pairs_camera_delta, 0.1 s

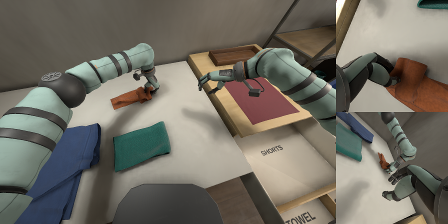R 156 -90 461, -25 45 86, -91 -41 -5, 30, tips 12 18 104, 18 61 105, 3 61 105. L -105 -107 606, -52 45 72, -85 -29 -43, 12, tips 13 -25 105, 18 -50 106, 3 -48 106. Base. Head 0 42. Camera 1233, 0 -54 -84

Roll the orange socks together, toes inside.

R: position x=+0 y=+0 z=+0 rotation rx=+0.0 ry=+0.1 rz=+0.0 grip=-1 thumb thumb_x=+0 thumb_y=+0 thumb_z=+0 index index_x=+0 index_y=+0 index_z=+0 middle middle_x=+0 middle_y=+0 middle_z=+0 | L: position x=-1 y=+0 z=+0 rotation rx=+0.0 ry=-0.1 rz=+0.1 grip=-12 thumb thumb_x=-1 thumb_y=-5 thumb_z=+0 index index_x=+0 index_y=+6 index_z=+0 middle middle_x=+0 middle_y=+6 middle_z=+0 | base forward=+0 left=+0 turn_left=+0.0
